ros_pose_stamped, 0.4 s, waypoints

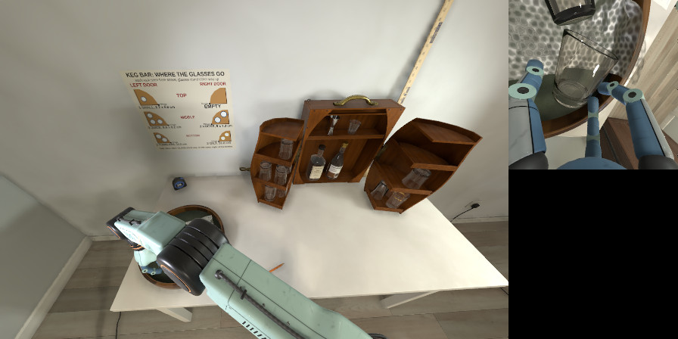R 293 541 63, -21 -18 -96, -98 10 19, 63, tips 0 -85 145, 13 9 147, -15 8 146. Base. Head -3 43. Camera 53 206 784, 73 -4 -68, -5 -100 0
pose: {position: {x: 0.2933, y: 0.5406, z: 0.0630}, orientation: {x: 0.671, y: -0.728, z: -0.005, w: 0.139}}
gripper: {position: 0.0630}
thumb: {thumb_x: 0.0000, thumb_y: -0.0851, thumb_z: 0.1455}
index: {index_x: 0.0135, index_y: 0.0089, index_z: 0.1471}
middle: {middle_x: -0.0149, middle_y: 0.0085, middle_z: 0.1462}
base: {forward: 0.0000, left: 0.0000, turn_left: 0.000}
head: {pan: -0.050, tilt: 0.749}

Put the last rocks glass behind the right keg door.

pose: {position: {x: 0.2921, y: 0.5407, z: 0.0600}, orientation: {x: 0.668, y: -0.731, z: -0.006, w: 0.139}}
gripper: {position: 0.0638}
thumb: {thumb_x: 0.0000, thumb_y: -0.0848, thumb_z: 0.1463}
index: {index_x: 0.0149, index_y: 0.0088, index_z: 0.1468}
middle: {middle_x: -0.0148, middle_y: 0.0084, middle_z: 0.1463}
base: {forward: -0.0001, left: 0.0000, turn_left: 0.000}
